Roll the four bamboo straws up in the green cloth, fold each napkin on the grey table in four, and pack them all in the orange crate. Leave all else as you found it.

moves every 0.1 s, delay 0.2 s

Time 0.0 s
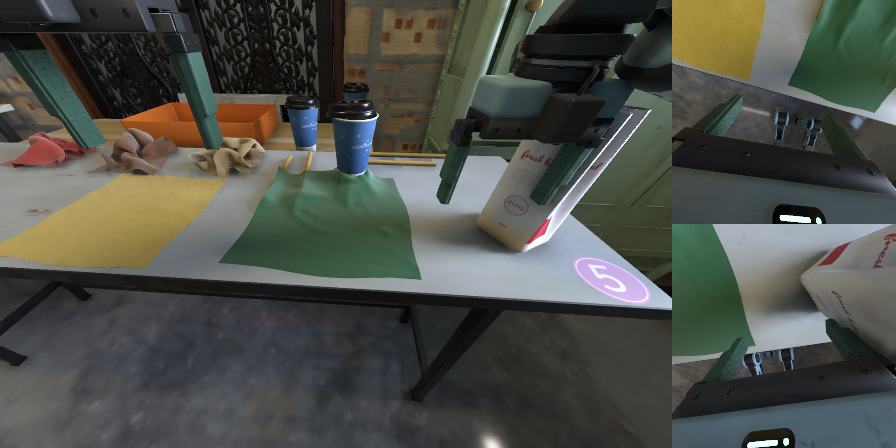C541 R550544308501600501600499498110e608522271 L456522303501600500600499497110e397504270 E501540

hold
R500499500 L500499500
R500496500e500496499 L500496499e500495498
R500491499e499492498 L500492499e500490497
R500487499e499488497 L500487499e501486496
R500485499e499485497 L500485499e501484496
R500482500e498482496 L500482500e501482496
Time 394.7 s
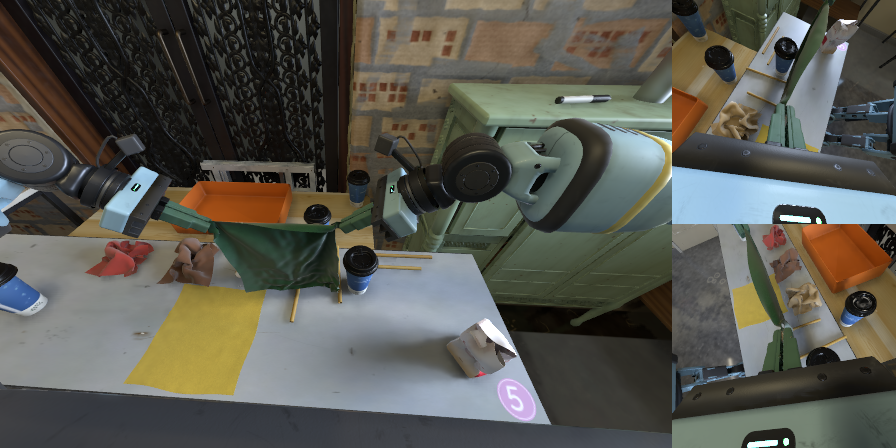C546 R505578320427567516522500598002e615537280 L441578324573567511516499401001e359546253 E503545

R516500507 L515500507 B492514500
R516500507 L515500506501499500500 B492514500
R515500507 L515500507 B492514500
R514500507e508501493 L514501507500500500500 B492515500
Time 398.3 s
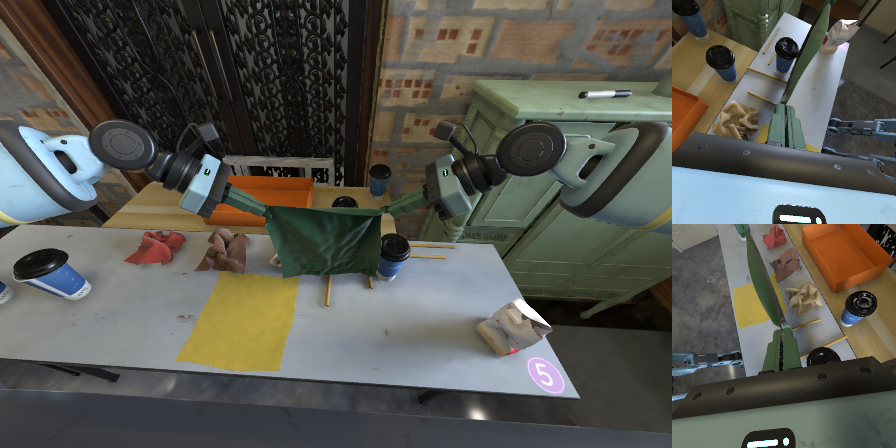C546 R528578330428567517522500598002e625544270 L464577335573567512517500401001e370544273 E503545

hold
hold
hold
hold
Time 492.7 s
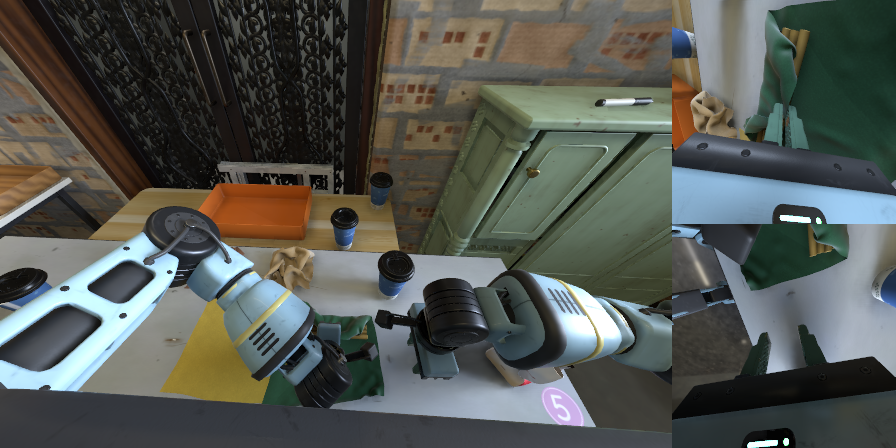C546 R541635281500600500501500600039e618581269 L498654300503582558495558419006e440570304 E503545

L499502498
hold
hold
hold
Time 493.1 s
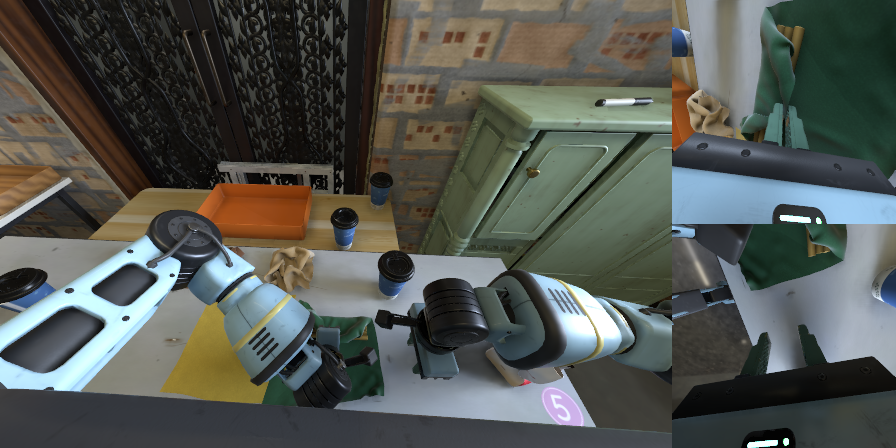C546 R541635281500600500501500600039e618581269 L497655299503582558495558418006e440571303 E503545

hold
hold
hold
L500500500500500500506
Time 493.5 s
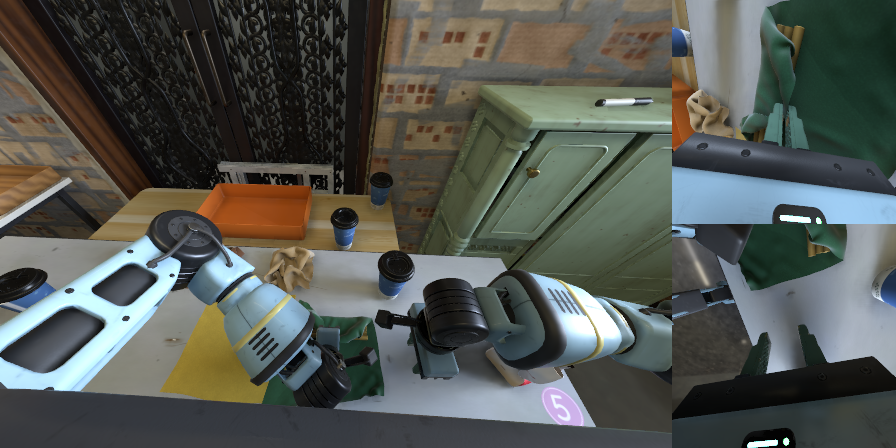C546 R541635281500600500501500600039e618581269 L497655299503582558495558418006e440571303 E503545

hold
hold
hold
hold
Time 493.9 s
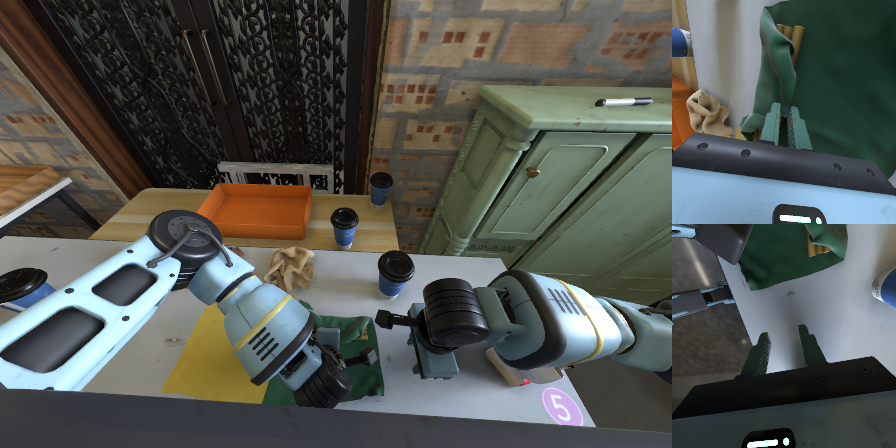C546 R541635281500600500501500600039e618581269 L497655299503582558495558418012e440571303 E503545

hold
hold
hold
hold
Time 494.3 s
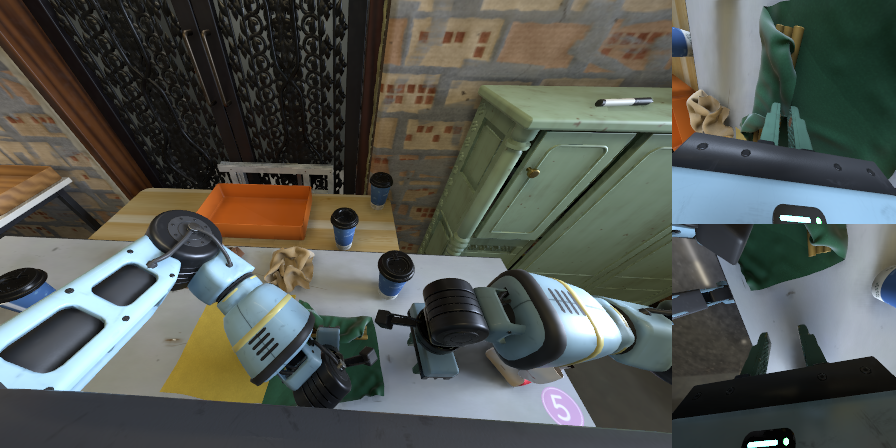C546 R541635281500600500501500600039e618581269 L497655299503582558495558418012e440571303 E503545

hold
hold
hold
hold
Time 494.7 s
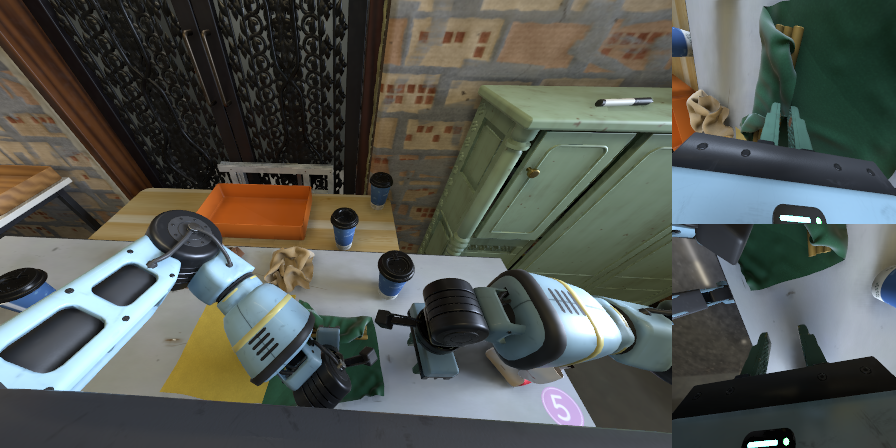C546 R541635281500600500501500600039e618581269 L497655299503582558495558418012e440571303 E503545

hold
hold
hold
hold
